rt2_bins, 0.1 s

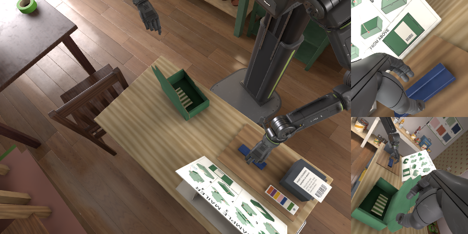R 467 -182 299, 1 24 -97, 5 97 24, 19, tips 13 18 104, 13 61 106, 5 36 62, -8 34 56, -18 33 50. L 394 426 35, 5 1 -100, -98 -21 -5, 43, tips 13 -11 105, 20 -68 106, 5 -67 105, -8 -33 55, -18 -33 50. Base. Camera 703 516 1071, -11 -38 -92, -85 52 -11

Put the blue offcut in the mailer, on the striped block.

0 128 128 128 128 128 128 196 128 128 128 128 128 128 128 128 128 128 128 128 128 128 128 128 128 125 128 128 128 151 128 128 128 128 128 128 128 128 128 128 128 128 128 128 128 128 128 128
